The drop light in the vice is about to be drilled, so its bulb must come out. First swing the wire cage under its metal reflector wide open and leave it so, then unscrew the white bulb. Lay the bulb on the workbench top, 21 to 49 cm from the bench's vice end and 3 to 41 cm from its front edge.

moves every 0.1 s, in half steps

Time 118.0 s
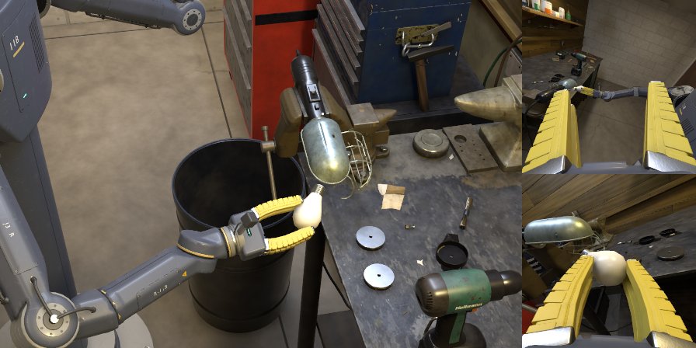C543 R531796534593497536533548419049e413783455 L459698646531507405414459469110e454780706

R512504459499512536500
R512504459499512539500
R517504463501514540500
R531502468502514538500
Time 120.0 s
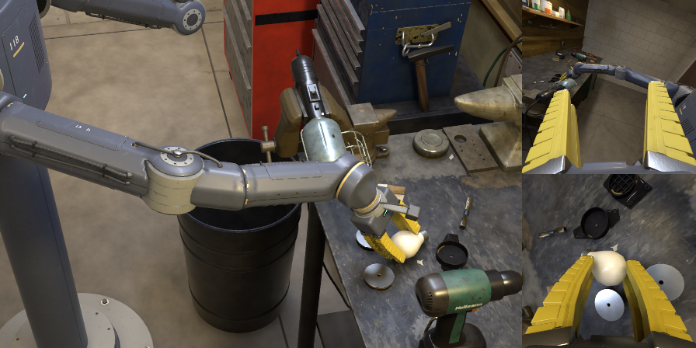C543 R583805526557582506452539421049e468737501 L459698646531507405414459469110e454779706

hold
hold
R500500500500500500490
hold
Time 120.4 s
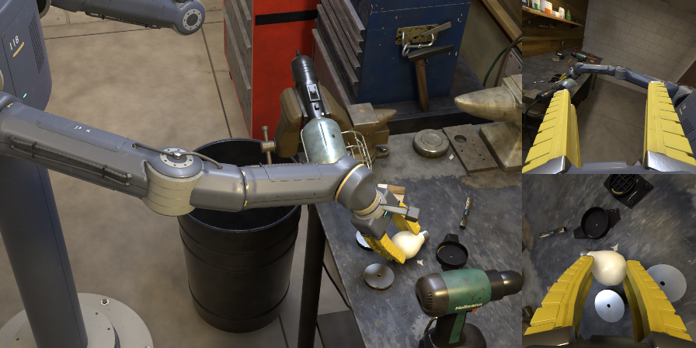C543 R583805526557582507453540421049e468737500 L459698647531507405414459469110e453780706

hold
hold
hold
R498504499499500502504
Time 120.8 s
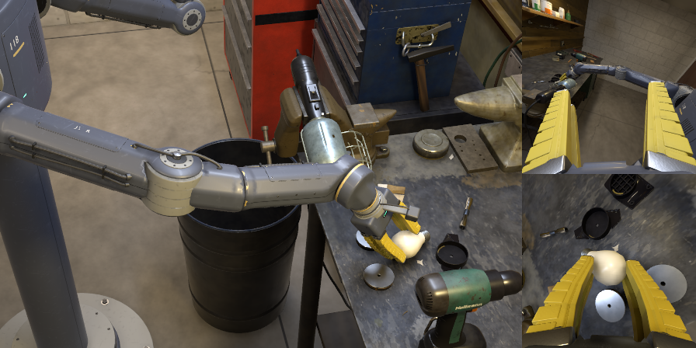C543 R583805526558581507453540421048e468737500 L459698646531507405414459469110e453780706

R500500500500500500500
hold
hold
hold
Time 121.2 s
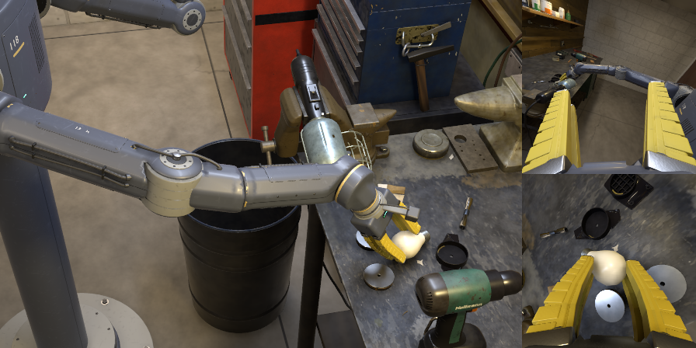C543 R583805526558581507453540421048e468737500 L459698646531507405414459469110e454780706

hold
hold
R500500500500500500510
hold
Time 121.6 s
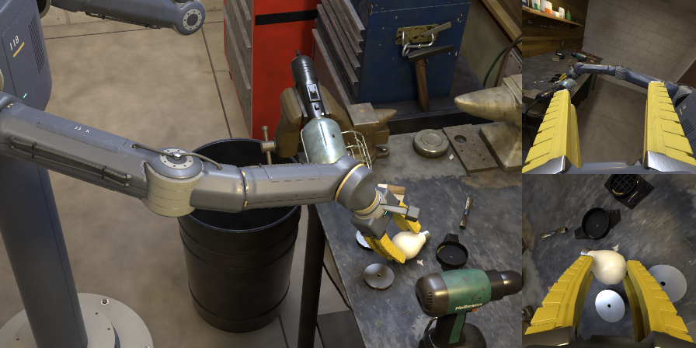C543 R583805526558581507453540421056e468737500 L459698646531507405414459469110e454780706

hold
hold
R500500500500500500503
hold
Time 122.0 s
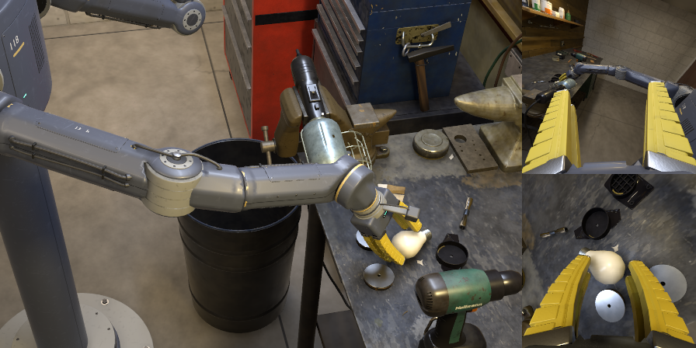C543 R583805526558581507453540421061e468737500 L459698646531507405414459469110e454780706

R497500500499500502503
R493498500498500503500
R486486499498500503503
R475464497
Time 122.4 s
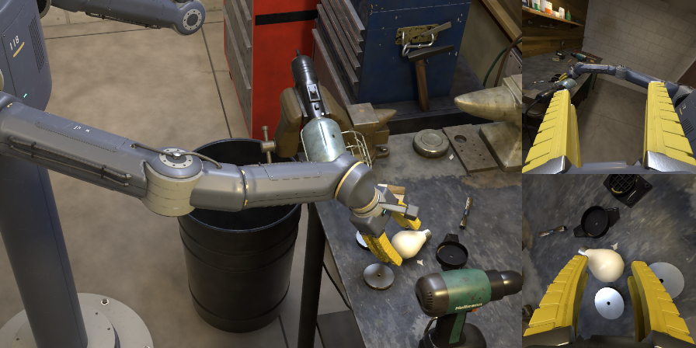C543 R582804526556582506452538421069e467736499 L459698647531507405414459469110e453780706

R467440498499500502507
R462416495
R462402497502500501509e480426446
R465398497
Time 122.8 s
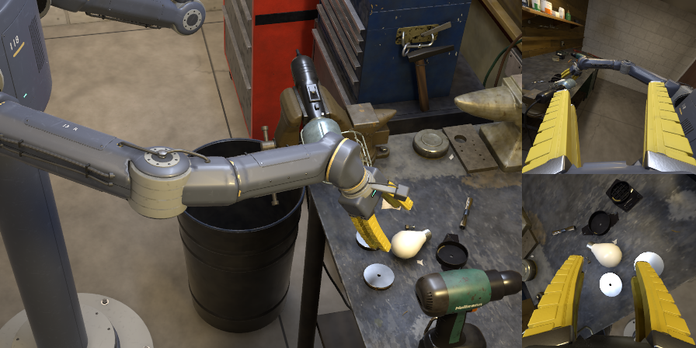C543 R574788525556582505452538421085e464724487 L459698646531507405414459469110e454780706

R470406498502500501505
R478430499
R488452499
R496478499499500502500
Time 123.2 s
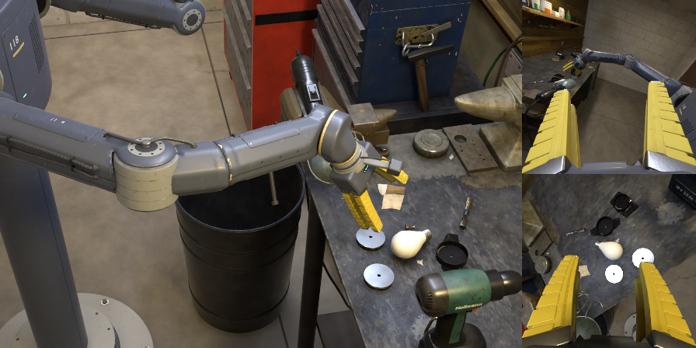C543 R570773525556582506452539421090e460714481 L459698646531507405414459469110e454780706

hold
R500500500
hold
hold
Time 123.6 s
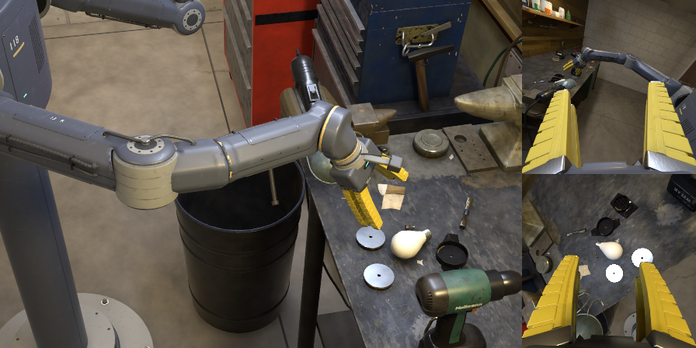C543 R569772525556583505452538421090e461713481 L459698646531507405414459469110e454780706

hold
hold
hold
hold
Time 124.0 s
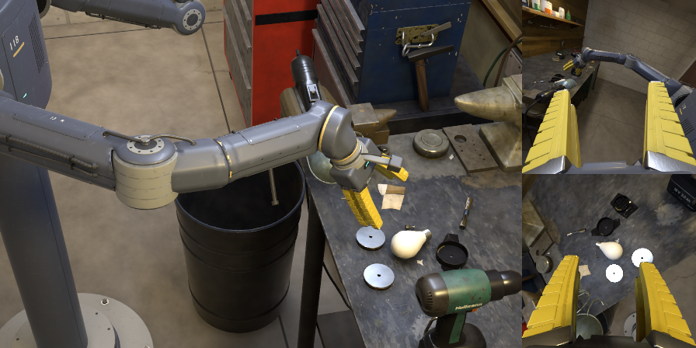C543 R569772525556583505452538421090e461713481 L459698646531507405414459469110e453780706

done
